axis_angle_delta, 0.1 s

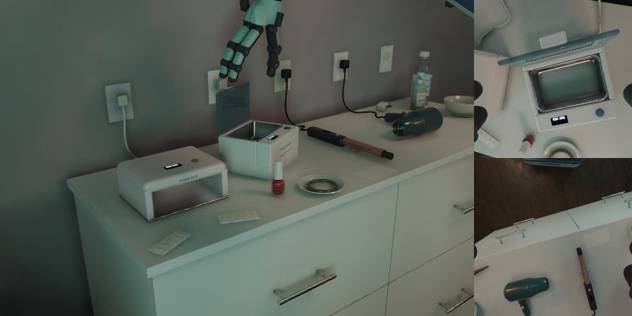R 532 28 418, 0 0 -100, 0 100 0, 152, tips 0 -92 177, 15 90 178, -15 90 178. L 773 492 255, 14 23 -96, 57 -81 -11, 148, tips 0 86 177, 15 -84 179, -15 -84 178. Camera -333 818 457, 91 -23 -35, -26 -97 -3

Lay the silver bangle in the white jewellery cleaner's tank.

right position: 0.0 0.0 0.0
left position: -2.1 -0.9 -0.8; rotation: -0.66 0.75 -0.01 0.8; gripper: 13.0; thumb: 0.0 -0.9 -0.1; index: 0.0 1.0 -0.1; middle: 0.0 1.0 -0.1
